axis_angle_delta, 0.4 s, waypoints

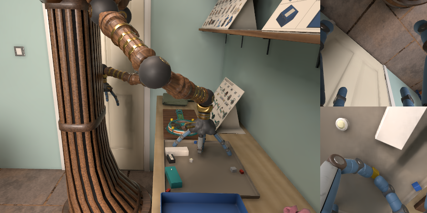R 549 -269 15, 0 0 -100, 29 96 -1, 11, tips 0 -15 163, 137 0 164, 0 15 163, -139 0 163. L -117 518 1, 0 0 -100, 0 -100 0, 195, tips 0 110 179, 110 0 179, 0 -110 179, -110 0 179. Base. Camera 337 -1375 611, 0 95 -31, 100 1 2

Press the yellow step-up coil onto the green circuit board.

right position: 0.0 0.0 1.4; gripper: 0.0; thumb: 0.0 0.3 -0.2; index: -1.0 0.0 0.7; middle: 0.0 -0.4 -0.2; ring: 1.2 0.0 0.8
left position: 0.0 0.0 0.0; rotation: 0.77 0.49 0.42 0.3
base: 0.0 0.0 0.0
